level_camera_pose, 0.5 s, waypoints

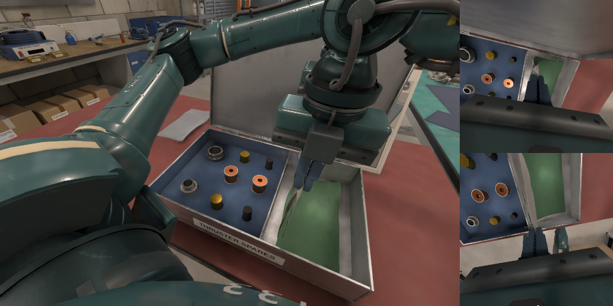R 113 216 192, 0 100 1, 91 0 -42, 2. L 194 217 362, 4 99 12, 91 2 -42, 2. Base. Head 43 40. Camera 418, 0 64 77, 100 0 0
R528554298500600501591500458002 L549554340504599512591502458002 B500500500 E500500

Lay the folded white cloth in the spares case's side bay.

R526569299500600501591500458004 L546569342504599512591502458003
